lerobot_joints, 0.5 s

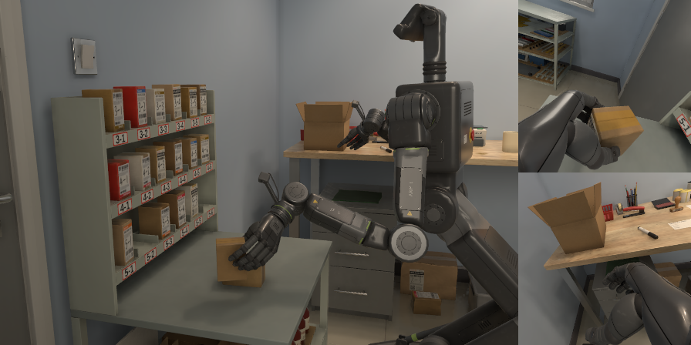R joints 10 44 0 134 -2 -100 118, 448 -420 962, 77 0 -64, 0 -100 0, 75, tips 15 2 124, 21 92 125, 4 92 125, -13 92 122, -27 90 109. L joints -6 15 23 116 -35 -82 125, 342 572 817, 64 47 -61, 59 -80 0, 45, tips 16 -16 124, 21 -75 125, 4 -75 125, -12 -75 122, -27 -72 110. Torso joints 264. Base. Camera -278 1477 1237, 51 -84 -19, -86 -52 -1
{"right_j1.pos": 10.0, "right_j2.pos": 44.2, "right_j3.pos": 0.0, "right_j4.pos": 133.8, "right_j5.pos": -1.8, "right_j6.pos": -100.2, "right_j7.pos": 118.4, "right_grip.pos": 78, "right_thumb_x.pos": 15.1, "right_thumb_y.pos": 1.8, "right_thumb_z.pos": 124.4, "right_index_x.pos": 20.9, "right_index_y.pos": 91.8, "right_index_z.pos": 125.5, "right_middle_x.pos": 3.8, "right_middle_y.pos": 92.0, "right_middle_z.pos": 125.5, "right_ring_x.pos": -12.8, "right_ring_y.pos": 92.0, "right_ring_z.pos": 121.6, "right_little_x.pos": -27.0, "right_little_y.pos": 89.9, "right_little_z.pos": 108.9, "left_j1.pos": -5.9, "left_j2.pos": 15.3, "left_j3.pos": 22.6, "left_j4.pos": 116.0, "left_j5.pos": -34.9, "left_j6.pos": -81.6, "left_j7.pos": 124.7, "left_grip.pos": 47, "left_thumb_x.pos": 15.7, "left_thumb_y.pos": -15.5, "left_thumb_z.pos": 124.4, "left_index_x.pos": 21.2, "left_index_y.pos": -75.3, "left_index_z.pos": 125.3, "left_middle_x.pos": 3.8, "left_middle_y.pos": -75.4, "left_middle_z.pos": 125.4, "left_ring_x.pos": -12.4, "left_ring_y.pos": -75.3, "left_ring_z.pos": 121.9, "left_little_x.pos": -27.3, "left_little_y.pos": -72.1, "left_little_z.pos": 109.6, "t1.pos": 264.2, "forward.pos": 0.0, "left.pos": 0.0, "turn_left.pos": 0.0}

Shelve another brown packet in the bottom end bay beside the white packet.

{"right_j1.pos": 9.9, "right_j2.pos": 44.2, "right_j3.pos": 0.0, "right_j4.pos": 133.8, "right_j5.pos": -1.8, "right_j6.pos": -100.1, "right_j7.pos": 118.4, "right_grip.pos": 79, "right_thumb_x.pos": 15.1, "right_thumb_y.pos": 1.9, "right_thumb_z.pos": 124.4, "right_index_x.pos": 20.8, "right_index_y.pos": 92.1, "right_index_z.pos": 125.4, "right_middle_x.pos": 3.9, "right_middle_y.pos": 92.4, "right_middle_z.pos": 125.4, "right_ring_x.pos": -12.7, "right_ring_y.pos": 92.2, "right_ring_z.pos": 121.6, "right_little_x.pos": -27.7, "right_little_y.pos": 93.3, "right_little_z.pos": 107.5, "left_j1.pos": 6.6, "left_j2.pos": 12.8, "left_j3.pos": 9.2, "left_j4.pos": 118.6, "left_j5.pos": -41.5, "left_j6.pos": -93.5, "left_j7.pos": 118.9, "left_grip.pos": 31, "left_thumb_x.pos": 15.7, "left_thumb_y.pos": -30.0, "left_thumb_z.pos": 122.6, "left_index_x.pos": 21.0, "left_index_y.pos": -66.9, "left_index_z.pos": 124.2, "left_middle_x.pos": 3.9, "left_middle_y.pos": -70.1, "left_middle_z.pos": 124.3, "left_ring_x.pos": -12.0, "left_ring_y.pos": -73.2, "left_ring_z.pos": 121.7, "left_little_x.pos": -27.3, "left_little_y.pos": -71.9, "left_little_z.pos": 109.6, "t1.pos": 264.4, "forward.pos": 0.0, "left.pos": 0.0, "turn_left.pos": 0.0}
